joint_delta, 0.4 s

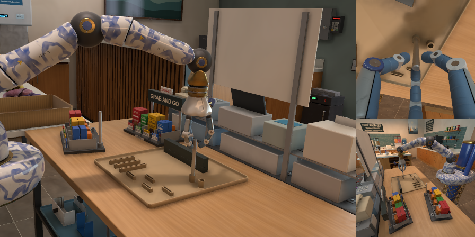R joints 12 52 -18 60 15 70 71, 620 -214 133, 0 0 -100, -17 -98 0, 22, tips 0 -19 147, 17 10 147, -16 9 147. Torso joints 536. Base. Camera -60 -1055 491, 57 78 -25, 81 -58 5

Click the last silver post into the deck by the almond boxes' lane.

R500500500500500500500478t500508500i492496500m508495500
